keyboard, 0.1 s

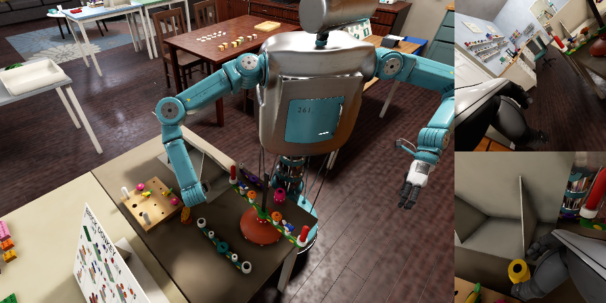R -172 811 660, -57 74 36, 73 26 63, 61, tips 15 8 125, 21 85 126, 4 83 126. L 570 702 518, -13 97 -22, 51 26 82, 59, tips 15 -10 124, 21 -83 125, 4 -84 125. Base. Camera 1628, -2 67 74, 100 3 0

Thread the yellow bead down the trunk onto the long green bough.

R> a3 f8 w2 x8 thumb 0 1 0 index 0 -1 0 middle 0 -2 0 L> x1
